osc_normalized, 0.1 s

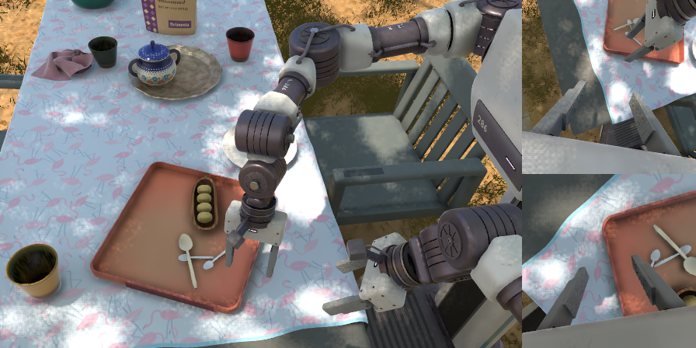R 579 43 62, 10 23 -97, 91 -40 0, 74. L 452 172 179, 49 -28 -83, -50 -86 0, 74. Camera 677 536 883, -14 -66 -73, -99 15 5

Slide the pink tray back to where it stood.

[0.002, 0.003, 0.001, -0.001, 0.002, -0.008, -0.42, 0.000, 0.000, 0.000, 0.000, 0.000, 0.000, -0.43]
